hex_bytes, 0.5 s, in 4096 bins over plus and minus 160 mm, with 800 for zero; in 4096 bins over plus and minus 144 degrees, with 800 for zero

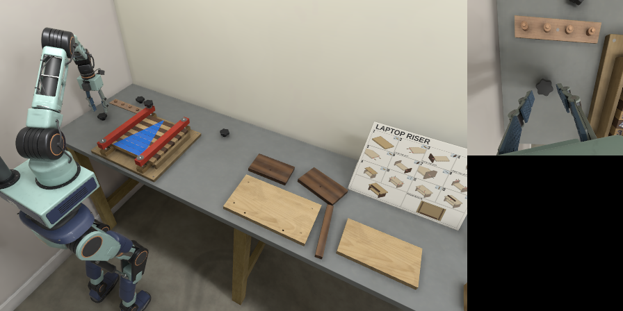R -687 917 1331, 1 100 -1, 98 -1 -18, 57. Base. Camera 991, 1 68 73, 100 -2 0

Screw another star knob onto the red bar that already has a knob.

7FD7F192280980580095E800800800
